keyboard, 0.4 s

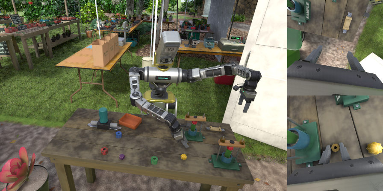R 297 822 875, 57 82 -8, -14 0 -99, 29. L 638 598 976, 0 100 0, 13 0 99, 80. Base. Camera 1641, 2 48 88, 100 -3 0

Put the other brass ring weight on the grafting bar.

R> r7 x29
